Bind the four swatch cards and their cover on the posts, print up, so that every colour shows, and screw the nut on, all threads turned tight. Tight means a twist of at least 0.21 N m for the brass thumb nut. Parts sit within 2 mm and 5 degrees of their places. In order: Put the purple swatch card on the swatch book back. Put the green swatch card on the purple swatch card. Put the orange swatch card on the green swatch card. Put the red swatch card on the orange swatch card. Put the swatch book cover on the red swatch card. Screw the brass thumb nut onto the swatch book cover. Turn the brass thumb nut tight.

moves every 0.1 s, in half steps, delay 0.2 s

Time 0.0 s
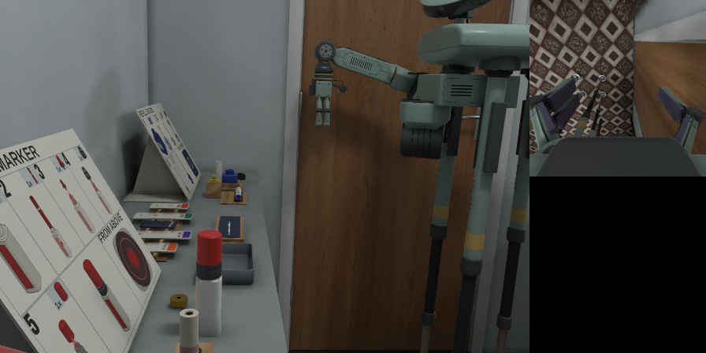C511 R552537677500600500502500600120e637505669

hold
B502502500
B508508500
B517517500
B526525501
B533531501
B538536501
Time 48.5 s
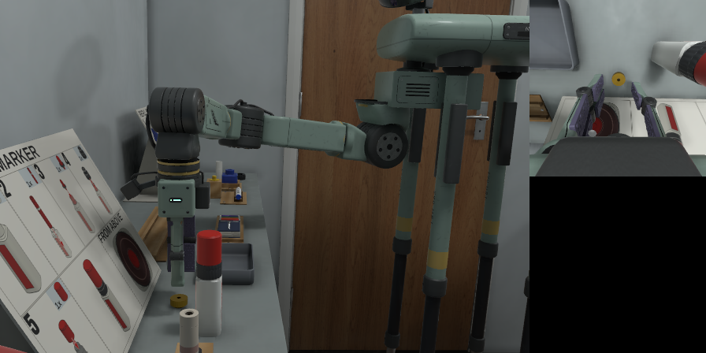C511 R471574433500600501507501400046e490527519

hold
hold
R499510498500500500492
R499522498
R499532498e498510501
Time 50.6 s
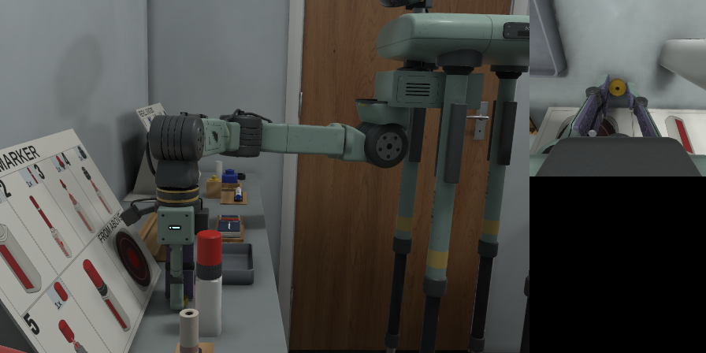C511 R471582432500600500507500400026e490530520

R512432574500470500500e481466576
R518462611500456500500e473486610
R521488631501446497500e476502635
R523498637502444496500e485512634
R524500634503444498500e499490634
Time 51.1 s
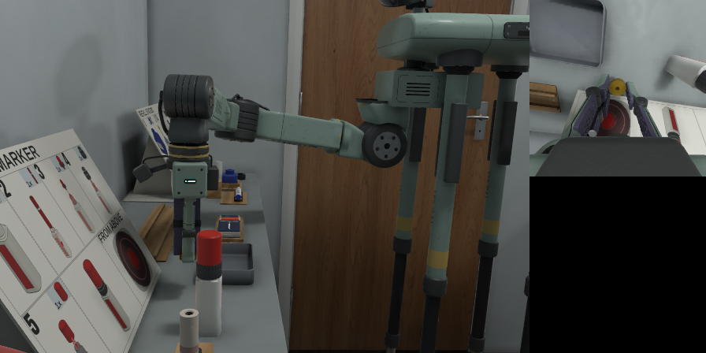C511 R473569446498600499526500403026e486524534

R523502637502444499500e510484636
R524500634502446499500e519496630
R524500631502446496500e525512626
R523502630503446498500e532522618
R521502623502450499500e544508618
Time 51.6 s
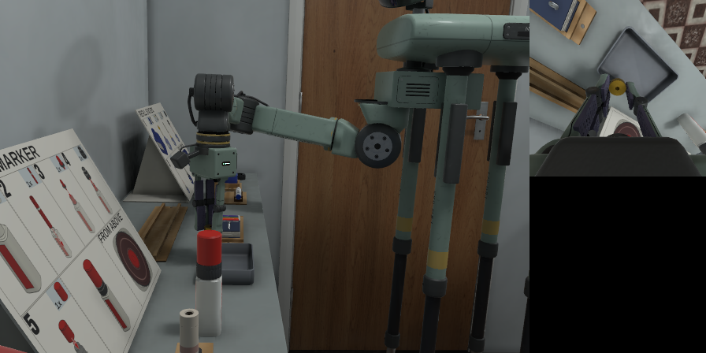C511 R479568481499600499569500428026e487523570

R517506607502456499500e548490603
R515510582502466499500e542492576
R511516551502478499500e526508545
R505518525502490499500e512514525
R500512507e502508506
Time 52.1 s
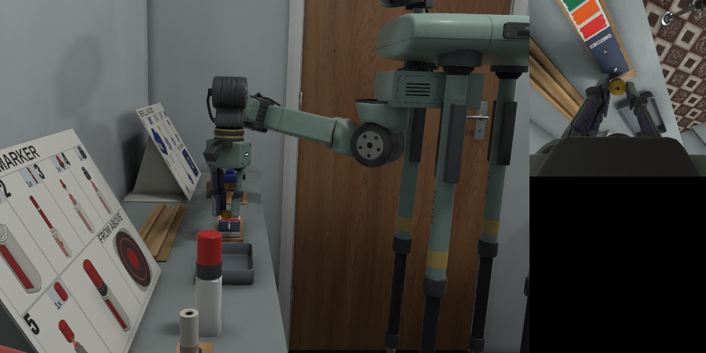C511 R485569509499600500592501461026e497524597

Re500500500
R500500500
hold
hold
hold
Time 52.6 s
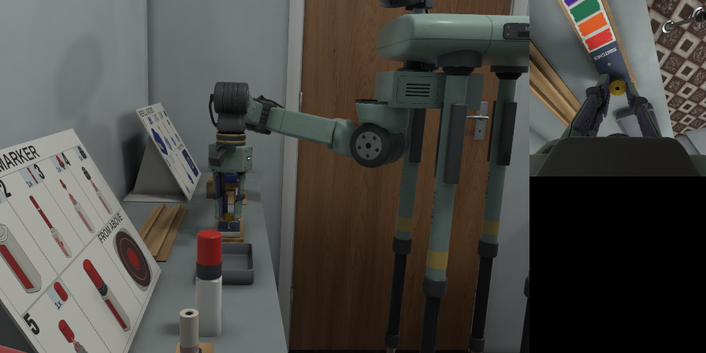C511 R485572512500600500594500465026e499526600

R500502500500492500500
R499502498500486500500
R499502498499486498500
R499502498500490500500
R500506500500494500500
R500508500
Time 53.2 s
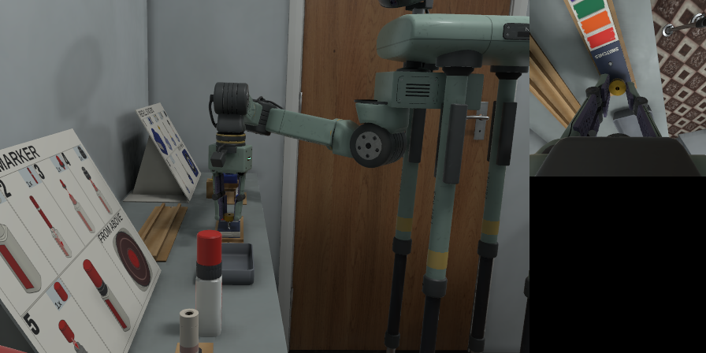C511 R485572512500600500596500472026e498527600

R500512500
R500514500
R500512500
R500506500
R500502500
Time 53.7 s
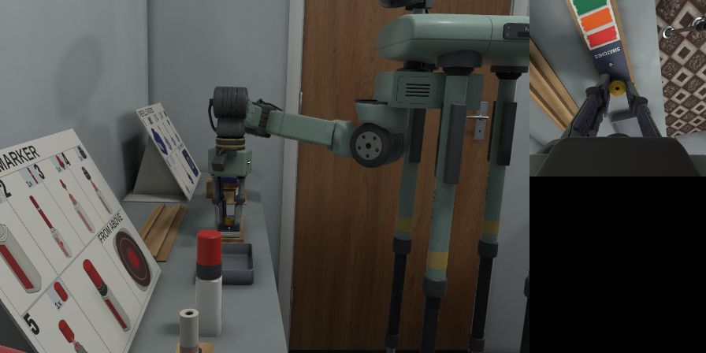C511 R485575512500600500597500474026e498529600

hold
hold
R500502500500534500500e502490503
R500502500500572500500
R500502500500602500500e506474505
R498502501499614498500
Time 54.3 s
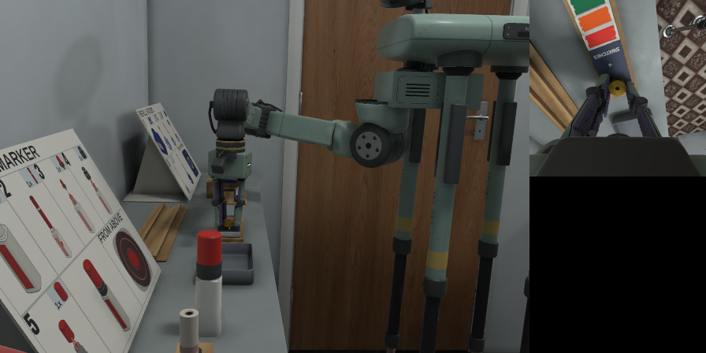C511 R485575512500600500594500467026e498529600

R498502501500622500500e508470504
R498502501500626500500
R501502502500624500500e509466503
R501502502500626500500
R501502502500624500500e510462500
